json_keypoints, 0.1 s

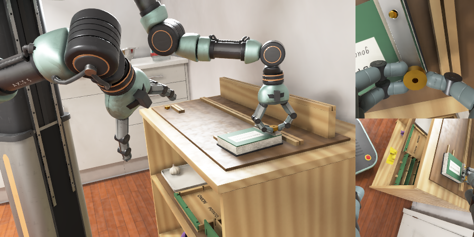R 299 -101 210, -11 71 -70, 35 69 64, 126, tips 0 -75 146, 12 74 147, -12 74 147. L 494 327 49, 0 0 -100, 92 39 0, 17, tips 0 19 130, 12 -16 131, -12 -13 130. Base. Camera 594 -640 390, -38 88 -28, 93 36 -10
{"right": {"points": [312.2, -186.1, 293.7, 273.1, -151.4, 163.3, 324.6, -51.2, 256.4], "thumb": [0.0, -74.9, 145.6], "index": [11.5, 73.6, 146.7], "middle": [-11.5, 73.6, 146.7]}, "left": {"points": [493.9, 326.9, 168.7, 510.6, 334.5, 48.7, 476.8, 320.3, 48.7], "thumb": [0.0, 19.3, 129.9], "index": [11.5, -15.8, 131.1], "middle": [-11.5, -13.1, 130.5]}, "base": [0.0, 0.0, 0.000]}

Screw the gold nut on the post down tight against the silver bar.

{"right": {"points": [312.1, -186.0, 293.7, 273.0, -151.2, 163.3, 324.5, -51.1, 256.4]}, "left": {"points": [492.9, 327.9, 168.8, 510.3, 338.3, 48.7, 474.5, 318.3, 48.8], "thumb": [0.0, 21.8, 129.3], "index": [11.5, -19.3, 130.6], "middle": [-11.5, -16.7, 130.0]}, "base": [0.1, 0.0, 0.000]}
